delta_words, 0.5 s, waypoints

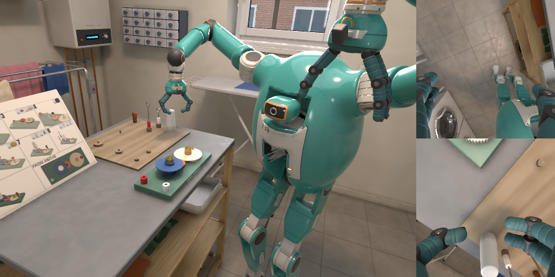R -120 402 1106, 0 100 -2, -95 -1 -32, 45, tips 0 -31 129, 12 31 131, -12 31 131. L 250 135 483, 0 100 0, -65 0 76, 126, tips 0 75 145, 12 -74 147, -12 -74 147. Base. Camera 540, 2 42 91, 100 -5 0

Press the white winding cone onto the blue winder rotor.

R left 39 away 102 tipaway 1 ccw 17 close 1t500500500i500500500m500499500 L right 0 B500500500
